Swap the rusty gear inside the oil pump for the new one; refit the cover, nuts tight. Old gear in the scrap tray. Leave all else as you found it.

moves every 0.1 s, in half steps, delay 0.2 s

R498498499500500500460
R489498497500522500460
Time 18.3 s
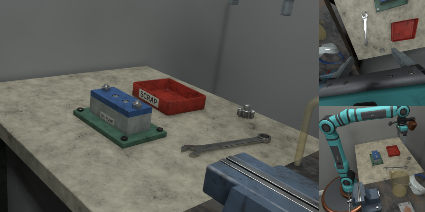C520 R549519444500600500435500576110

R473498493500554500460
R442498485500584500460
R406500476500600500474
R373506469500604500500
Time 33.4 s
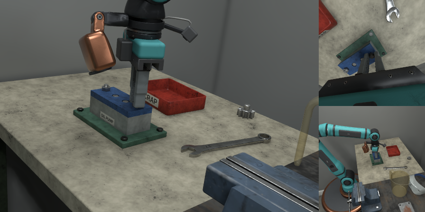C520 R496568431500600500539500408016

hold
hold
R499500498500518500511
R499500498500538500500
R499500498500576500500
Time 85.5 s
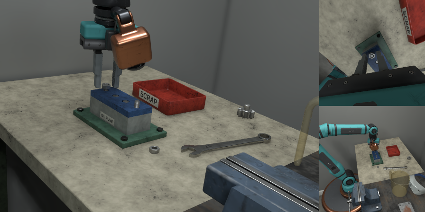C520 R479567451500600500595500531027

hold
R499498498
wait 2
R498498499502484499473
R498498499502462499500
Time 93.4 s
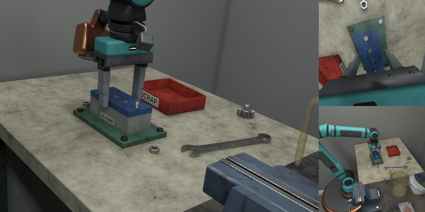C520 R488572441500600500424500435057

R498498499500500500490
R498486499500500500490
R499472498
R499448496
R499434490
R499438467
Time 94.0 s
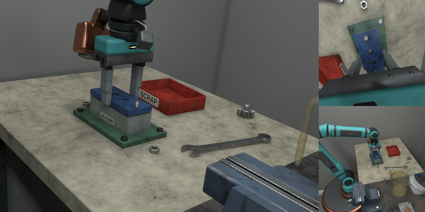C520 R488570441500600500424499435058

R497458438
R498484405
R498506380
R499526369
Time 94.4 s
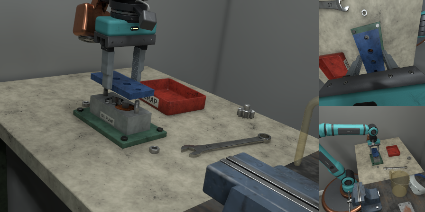C520 R488561435499600500424500435058

R497548372
R499568386
R499590413498500499500
R500596442
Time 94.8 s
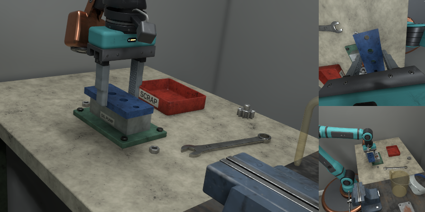C520 R488564417499600501424500435058

R500582469
R500556485
R499532496
R500516500
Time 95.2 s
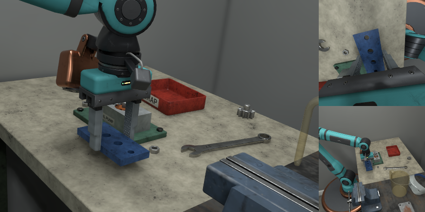C520 R488579405500600500424500435058

hold
hold
hold
hold
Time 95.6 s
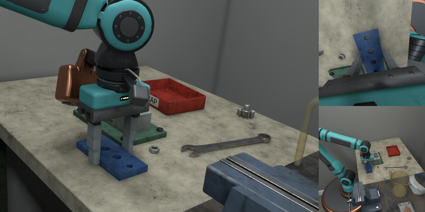C520 R488584405500600500424500435058

R499498498500500500520
hold
hold
R500500500
hold
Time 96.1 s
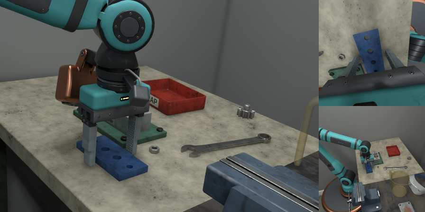C520 R488584405500600500424500435078

R500488500
R500472500
R500438506
R502406514
R504390538
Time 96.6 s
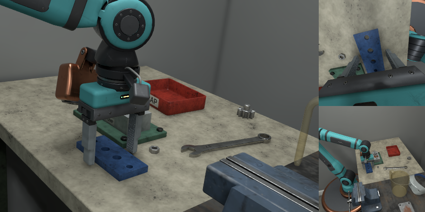C520 R488582405500600500424500435078

R507392569500500500460
R510424601500500500460
R512458623500500500462
R511494628
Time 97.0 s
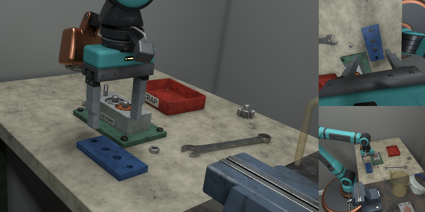C520 R488566410500600500424500435068

R511524620
R506546596502500501500
R505556561
R500552529
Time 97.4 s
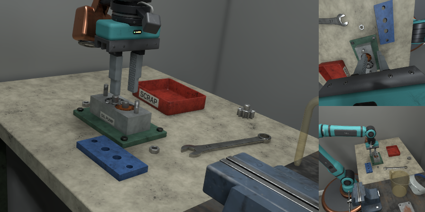C520 R490562430500600499424499435030

R498536509
R498520501
hold
hold
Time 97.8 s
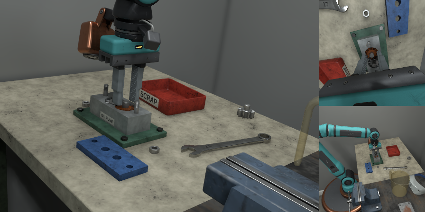C520 R490571438500600499424499435030

hold
R499500498500500500470
hold
hold
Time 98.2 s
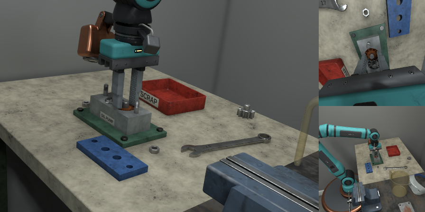C520 R490572438500600500424500435030

hold
R498498501
R498486501
R498468501
R501436502
R504410507
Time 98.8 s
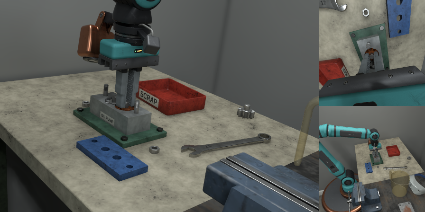C520 R490572438500600500424500435013

R513410525
R526432549
R544464583
R559486614
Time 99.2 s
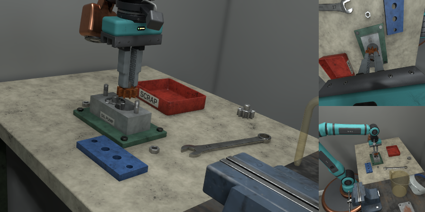C520 R491559439500600500424500435013

R570502640
R576510651
R575522649
R573532642
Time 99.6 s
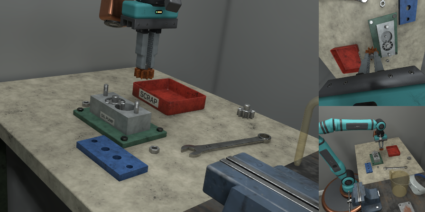C520 R500555456500600499424499435013

R555544609
R537548573
R515540533
R505524511
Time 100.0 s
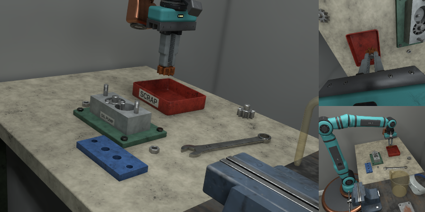C520 R512560480499600499424499435013

R501510502
hold
R499500498
hold
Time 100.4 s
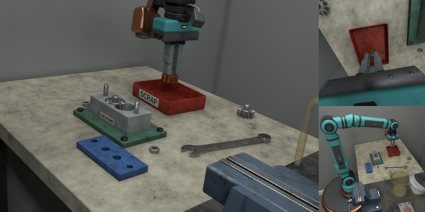C520 R514566485500600500424500435013

hold
hold
R499514498
R499534498
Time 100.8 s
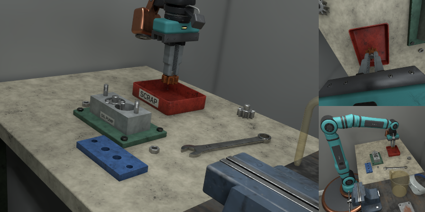C520 R514566485500600500424500435013

R499554498
R498560499
R498550499
R498532499
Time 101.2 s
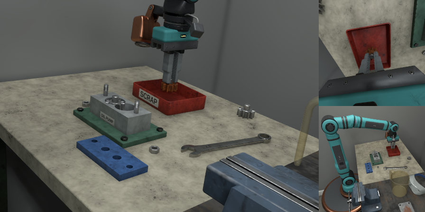C520 R515573485500600500424500435013

R499514498
hold
hold
R500500500500500500517
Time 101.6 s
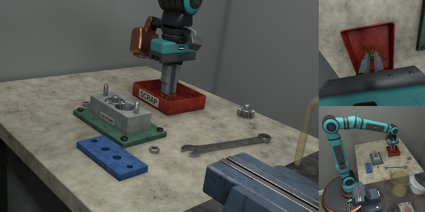C520 R514578484500600500424500435013

hold
hold
hold
R498494499
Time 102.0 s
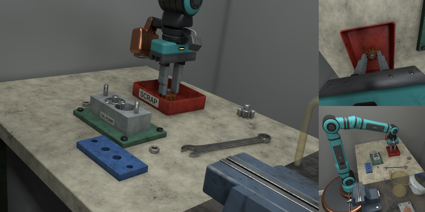C520 R514579485500600500424500435030

R499482498
R501466498
R517450493
R539444489
R580454480
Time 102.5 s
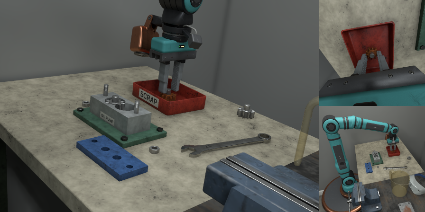C520 R515577485500600500424500435030

R617472472
R646488465
R658496462
R655502461
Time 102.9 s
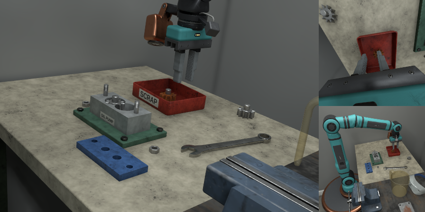C520 R525569482499600500424499435030

R643506462
R612510471
R578512480
R540512489
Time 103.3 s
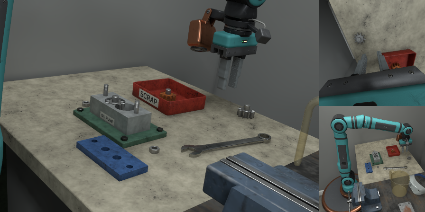C520 R551569476499600500424499435030

R515508496
R503504497
hold
R498500501
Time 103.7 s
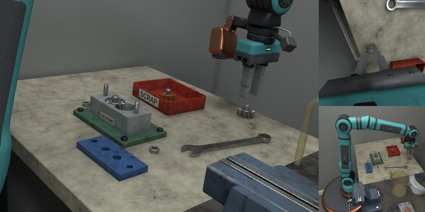C520 R561571474499600500424499435030

hold
hold
hold
R499510498
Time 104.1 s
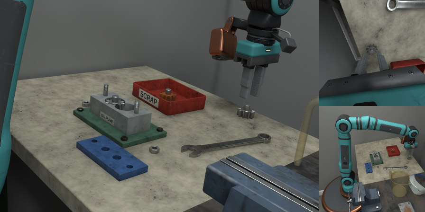C520 R561572474500600500424500435030

R499522498
R499534498
R498534499
R498528499
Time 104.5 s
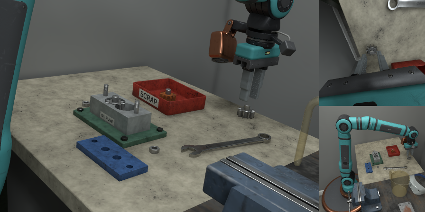C520 R561574474500600500424500435030

R498518499
hold
hold
hold
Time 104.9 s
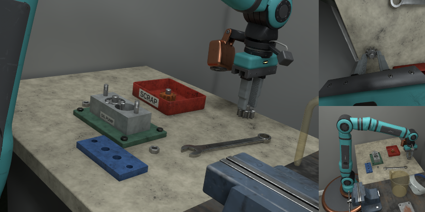C520 R561579474500600500424500435030

R498498501500500500470
hold
hold
hold
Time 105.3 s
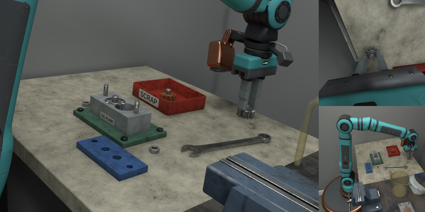C520 R561579474500600500424500435016

R499496498
R498480499500498500500
R493460496500496500500
R466430482502492499500
R435412466502488499500
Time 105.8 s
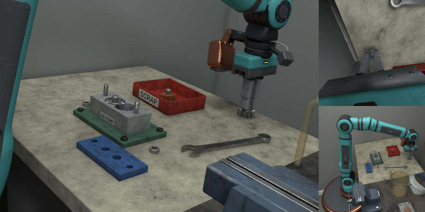C520 R561578474499600500424499435013

R394412447500486500500
R365426434500486500500
R349450426498486501500
R341466422500486500500
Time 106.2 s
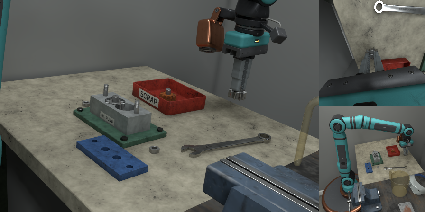C520 R550565468500600500429500430013

R339478421500486500500
R336486419500486500500
R336492419500484500500
R339498421499484502500
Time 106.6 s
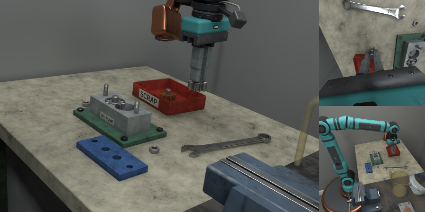C520 R521559453501600500435501424013

R355504426499486502500
R376510437499486502500
R418524459
R454536477501494502500
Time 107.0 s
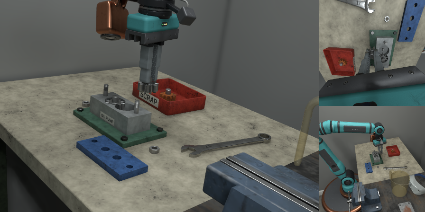C520 R498559442501600500441500419013

R483536492
R498526499
R500510500
hold
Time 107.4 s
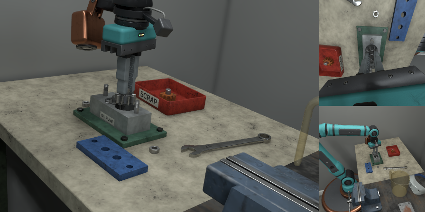C520 R490565438500600500444500417013

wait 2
R499500498
R501502498
R501506498
R499510498
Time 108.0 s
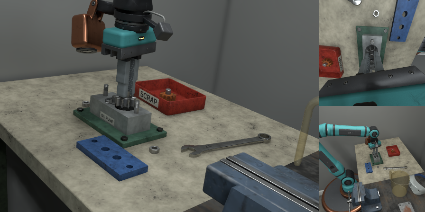C520 R490566438500600500444500417013

R499518498
R498524499
R498524499
R498518499
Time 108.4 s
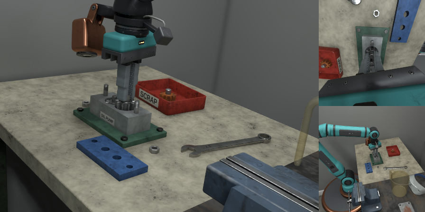C520 R490569438500600500444500417013

hold
hold
hold
R499500498500498500517
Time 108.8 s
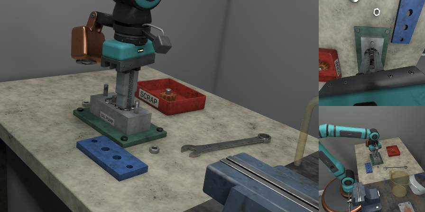C520 R490572438500600500444500417013

hold
hold
hold
R498496501
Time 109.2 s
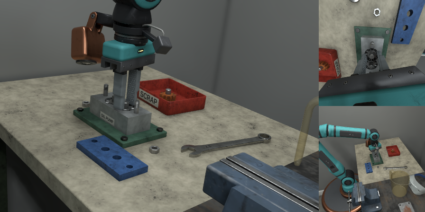C520 R490572438500600500445500417030

R498482501500502500500
R499464496500504500500
R497448476499510498500
R496444447499516498500
R491460409500520500500
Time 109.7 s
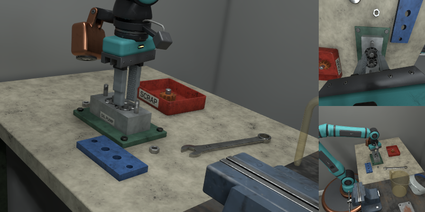C520 R490569438499600500444500417030

R487482381500522500540
R488510368500522500540
R486532369498522499538
R490548389498520499500
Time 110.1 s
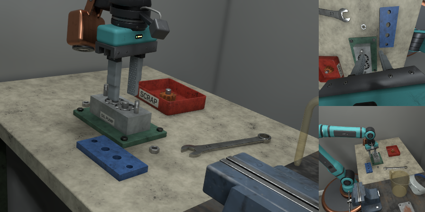C520 R489563423500600501435500424051

R493556423498520501500
R496552457498518501500
R500536484
R500520494
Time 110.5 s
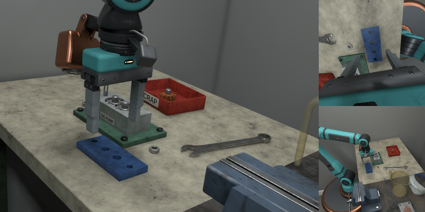C520 R488570406500600501427500432078

hold
hold
R500500500
hold
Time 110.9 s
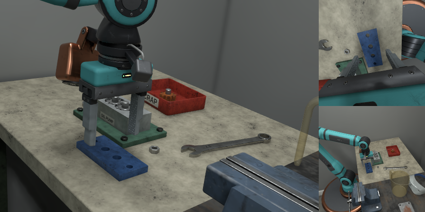C520 R488574405500600500424500435078

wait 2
R500514500
R500530500
R500544500
R500548500
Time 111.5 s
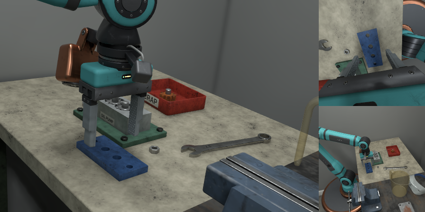C520 R487575405500600500424500435078

R500540500
R500526500
R500512500
hold
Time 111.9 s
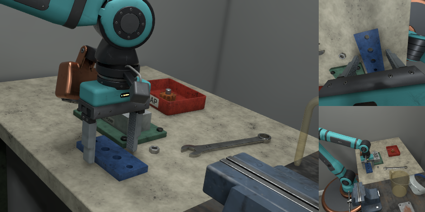C520 R488583405500600500424500435078

hold
hold
R499498498500500500460
R499498498500500500460
R500498500500500500460
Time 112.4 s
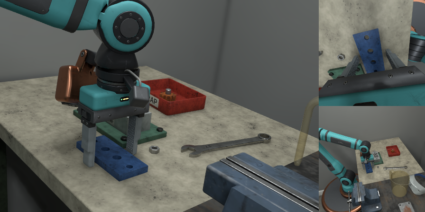C520 R487584405500600500424500435078

R500500500500500500460
R500496500500500500490
R500482500500500500490
R501460504500500500490
R501422518
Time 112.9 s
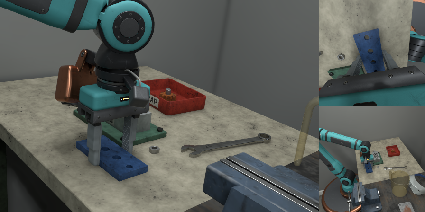C520 R487584405500600500424500435058

R501394539
R501394570
R500412596
R500440618
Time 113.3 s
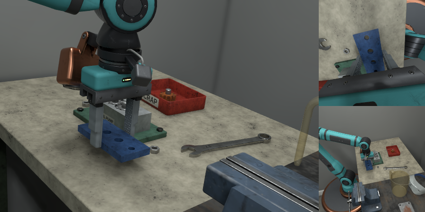C520 R488574407500600499424500435058

R500464633
R500484633
R500502612
R499514579
